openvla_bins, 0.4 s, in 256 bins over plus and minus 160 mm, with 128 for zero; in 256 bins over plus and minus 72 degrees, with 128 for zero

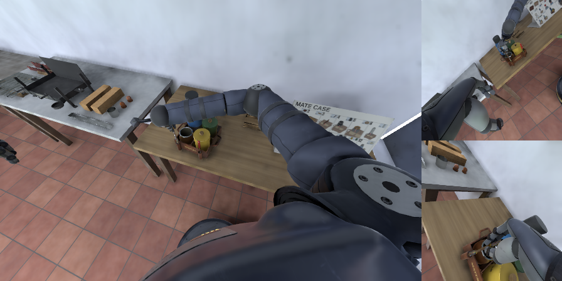R -187 -60 683, 4 53 85, -18 -83 53, 2, tips 16 37 124, 24 53 126, 5 55 125, -10 43 56, -22 42 51. L -520 71 333, 1 59 81, -44 73 -52, 56, tips 15 -11 125, 24 -82 125, 6 -82 125, -10 -40 66, -21 -40 59. Base. Head -24 54. Camera 712, 0 -59 -81

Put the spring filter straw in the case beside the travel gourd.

128 130 131 128 128 128 0 128 128 128 128 128 128 128 128 128 128 128 128 128 128 128 128 128 128 128 128 128 149 128 128 128 128 128 128 128 128 128 128 128 128 128 128 128 128 128 128 128 128
